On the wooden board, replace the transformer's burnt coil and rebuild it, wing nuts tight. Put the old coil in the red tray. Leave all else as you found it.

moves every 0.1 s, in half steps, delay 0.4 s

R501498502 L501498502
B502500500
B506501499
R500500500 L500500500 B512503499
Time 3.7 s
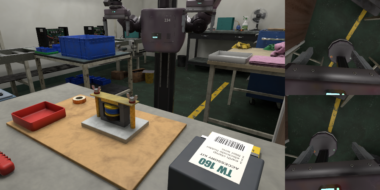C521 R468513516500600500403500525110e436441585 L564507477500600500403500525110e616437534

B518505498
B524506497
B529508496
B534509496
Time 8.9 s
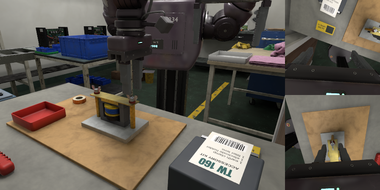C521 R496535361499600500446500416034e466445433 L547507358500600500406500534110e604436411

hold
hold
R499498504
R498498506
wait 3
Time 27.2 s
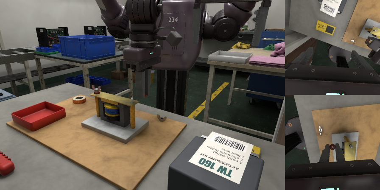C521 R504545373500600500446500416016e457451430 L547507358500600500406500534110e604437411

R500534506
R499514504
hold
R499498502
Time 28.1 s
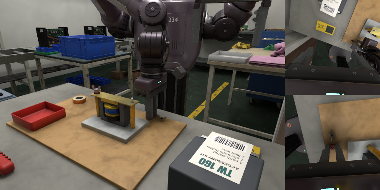C521 R509564381500600500446500416016e456459424 L547507358500600500406500534110e604437411

hold
hold
R498486501
R491460502
R473438501
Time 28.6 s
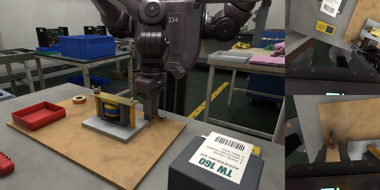C521 R509564381500600500446500416033e456459424 L547507358500600500406500534110e604437411

R451426498
R432424497e467460549
R420428496
R414434494
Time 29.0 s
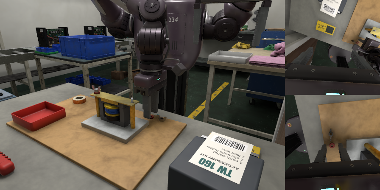C521 R508560381500600500446500416034e455458425 L547507358500600500406500534110e604437411

R410442493
R412454494
R420470496e482488528
R437490497e487494517
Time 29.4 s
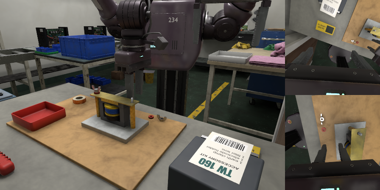C521 R494544380500600500446500416034e448449436 L547507358500600500406500534110e604437411

R459510499
R479526500
R494536500
R501530502
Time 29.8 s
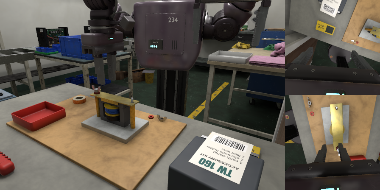C521 R475534378500600500446500416034e441445445 L547507358500600500406500534110e604437411

hold
R501500502
hold
hold
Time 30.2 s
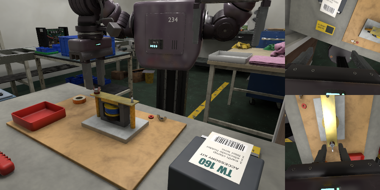C521 R469538378500600500446500416034e438447445 L547507358500600500406500534110e604436411

R499500502500500500466
hold
hold
hold
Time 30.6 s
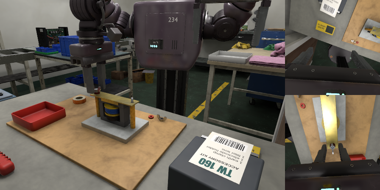C521 R469541378500600500446500416034e438448444 L547507358500600500406500534110e604436411

hold
hold
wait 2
R499498502500478500500e497506495
R499498502500436500500
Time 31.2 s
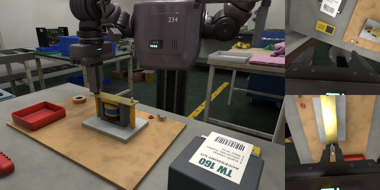C521 R469541378500600500446500416013e438448444 L547507358500600500406500534110e604436411

R499498502500406500500e499506496
R499498502500396500500
R499498502498396499500e499502496
R499498502498396499500
R499498502500420500500e503502497
